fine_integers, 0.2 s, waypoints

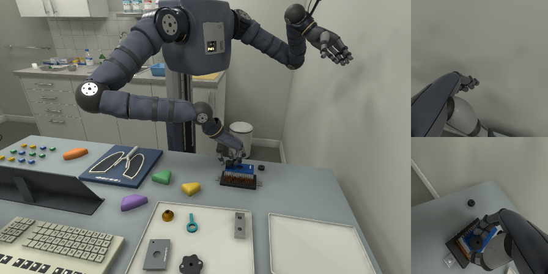R 363 -190 85, 0 -1 -100, 60 80 -1, 30, tips 15 24 125, 24 69 125, 6 69 125, -10 40 66, -22 39 60. L 531 182 420, 60 -45 -66, -50 -86 13, 96, tips 15 12 123, 21 -106 124, 4 -106 125, -13 -107 122, -28 -104 102. Base. Camera 758 -741 535, -60 65 -46, 73 68 0
36254,-19039,8513,9937,29795,-219,2988,1480,2406,12463,2371,6879,12515,623,6909,12532,-985,4008,6612,-2160,3892,5985,53141,18234,41986,25306,-6049,10711,9600,1503,1197,12309,2110,-10564,12424,400,-10618,12530,-1256,-10691,12154,-2815,-10436,10223,0,0,0

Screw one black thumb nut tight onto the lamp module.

36442,-19117,8601,4347,31155,-57,2892,1548,2389,12465,2371,6883,12513,628,6844,12557,-990,4096,6602,-2141,3894,5994,53044,18219,42049,25297,-6051,10710,9600,1502,1195,12310,2110,-10562,12425,400,-10616,12531,-1257,-10690,12154,-2815,-10435,10223,-1,-24,5
